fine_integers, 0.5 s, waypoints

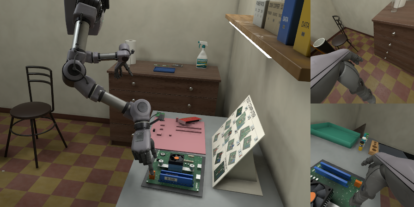R 309 -678 86, 31 -8 -95, -31 -95 -2, 67, tips 15 -9 124, 26 103 125, 5 43 80, -11 40 66, -27 37 59. L 219 359 139, 39 3 -92, 69 -67 27, 96, tips 15 12 123, 26 -105 124, 5 -106 125, -16 -106 122, -40 -102 103. Base. Camera 193 -1576 713, 12 92 -38, 99 -11 4
30868,-67783,8613,30295,-4870,5104,6682,1521,-874,12370,2568,10311,12521,500,4305,7965,-1126,3966,6611,-2702,3750,5935,21867,35904,13906,26943,12080,5559,9600,1503,1198,12309,2592,-10543,12444,500,-10619,12530,-1612,-10640,12166,-3973,-10204,10318,0,0,0

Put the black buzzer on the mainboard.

31033,-66361,8609,30553,-4037,5119,5615,1527,76,12444,2531,9592,12577,500,4382,7487,-1150,3968,6545,-2744,3798,5870,21869,35906,13910,26943,12080,5562,9600,1500,1195,12310,2592,-10540,12445,500,-10616,12531,-1612,-10641,12165,-3972,-10202,10318,9,46,3
